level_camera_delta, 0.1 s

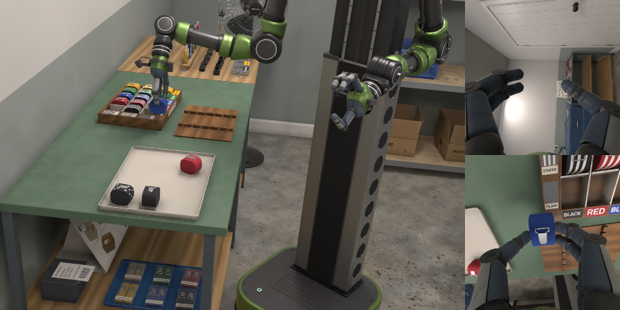R -201 722 1868, 0 100 0, 16 0 99, 33, tips 0 -25 145, 12 25 146, -12 25 147. L 286 496 1336, -69 -16 -71, -3 98 -20, 55, tips 0 37 135, 12 -35 135, -12 -36 136. Base. Camera 845, 3 44 90, 100 -7 0

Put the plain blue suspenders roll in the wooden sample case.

R489501589501499500486t500509498i500493498m500493498 L500500500500500500499t500500500i500500500m500500500 B500500500
